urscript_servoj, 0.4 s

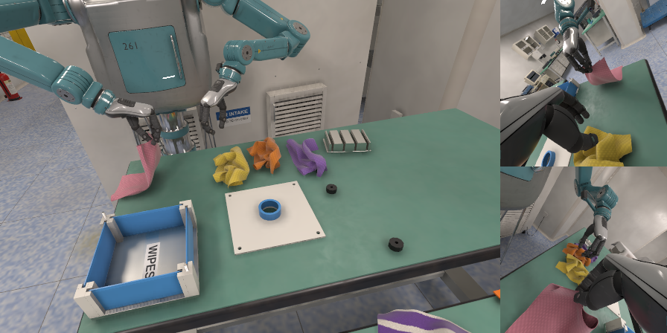R joints 100 28 -126 108 -69 12 148, 379 -2 143, 0 17 -99, 2 99 17, 0, tips 14 38 124, 18 50 125, 3 46 125. L joints 13 59 -34 136 47 -56 7, 344 175 133, 6 -6 -100, -65 75 -8, 32, tips 15 -23 124, 21 -70 125, 4 -70 125. Torso joints 367. Base. Camera 1102 175 503, -81 10 -57, 18 98 -8
servoj([1.7371, 0.4911, -2.1932, 1.8916, -1.2127, 0.2117, 2.5790]) # right
rq_move(255) # right
set_thumb([0.014, 0.038, 0.124]) # right
set_index([0.018, 0.050, 0.125]) # right
set_middle([0.003, 0.046, 0.125]) # right
servoj([0.2252, 1.0238, -0.5863, 2.3702, 0.8185, -0.9709, 0.1215]) # left
rq_move(171) # left
set_thumb([0.015, -0.023, 0.124]) # left
set_index([0.021, -0.070, 0.125]) # left
set_middle([0.004, -0.070, 0.125]) # left
set_torso([0.367])
set_base([0.000, 0.000, 0.0000])

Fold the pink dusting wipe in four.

servoj([1.7383, 0.5007, -2.1912, 1.8975, -1.2115, 0.2161, 2.5733]) # right
rq_move(254) # right
set_thumb([0.017, 0.057, 0.118]) # right
set_index([0.019, 0.035, 0.120]) # right
set_middle([0.004, 0.041, 0.122]) # right
